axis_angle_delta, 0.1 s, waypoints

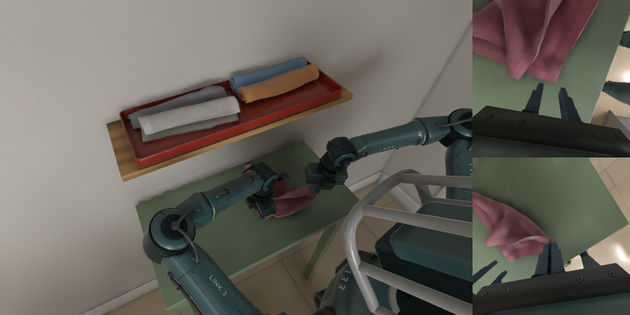R 408 -136 97, 15 4 -99, -43 -90 -10, 3. L 438 51 52, 6 -5 -100, -99 9 -6, 31. Base. Camera 53 316 836, 60 -29 -75, -44 -90 -1

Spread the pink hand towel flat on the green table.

right position: 0.0 -0.7 -0.3; rotation: 0.08 0.11 -0.99 5.1; gripper: 0.3
left position: 0.0 -1.0 -0.4; rotation: -0.08 0.46 -0.88 0.8
base: 0.0 0.0 0.0
